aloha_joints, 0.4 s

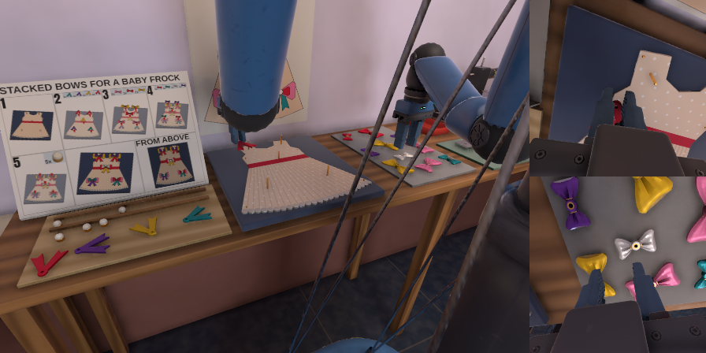R joints 23 -7 118 0 -110 -23, 360 -333 61, 0 0 -100, 0 -100 0, 37. L joints -13 25 78 1 -103 20, 568 103 69, -2 -1 -100, 13 -99 0, 14. Torso joints 747. Base. Camera -182 334 389, 80 -33 -50, -39 -92 -1
[-0.223, 0.433, 1.358, 0.011, -1.806, 0.357, 0.15, 0.398, -0.123, 2.053, 0.002, -1.927, -0.398, 0.39, 0.747, 0.000, 0.000, 0.000]

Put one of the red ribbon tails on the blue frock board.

[-0.233, 0.564, 1.149, 0.011, -1.717, 0.202, 0.00, 0.398, -0.124, 2.055, 0.002, -1.927, -0.398, 0.39, 0.747, 0.000, 0.000, 0.000]
